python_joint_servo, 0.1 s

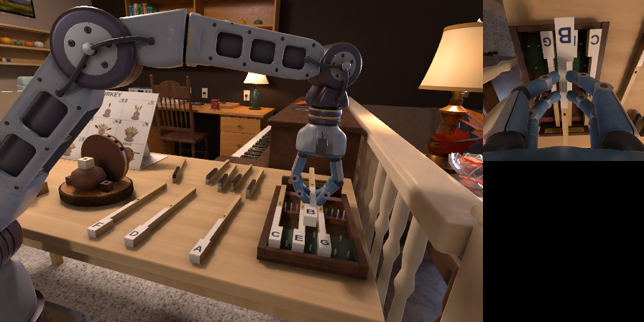R joints 63 33 64 0 84 -155, 602 -570 112, 0 1 -100, -4 100 1, 7, tips 18 -12 146, 18 11 147, -18 12 146, -18 -12 147. Torso joints 116. Camera 77 -564 344, 91 26 -31, 29 -96 3
arm.servo_j([1.100, 0.577, 1.115, 0.007, 1.460, -2.710])
arm.gripper.move(0.007)
arm.move_thumb(0.018, -0.012, 0.146)
arm.move_index(0.018, 0.011, 0.147)
arm.move_middle(-0.018, 0.012, 0.146)
arm.move_ring(-0.018, -0.012, 0.147)
torso.move(0.116)

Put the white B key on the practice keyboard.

arm.servo_j([1.125, 0.746, 0.826, 0.007, 1.579, -2.743])
arm.gripper.move(0.000)
arm.move_thumb(0.018, -0.001, 0.142)
arm.move_index(0.018, -0.008, 0.138)
arm.move_middle(-0.018, -0.005, 0.139)
arm.move_ring(-0.018, 0.005, 0.139)
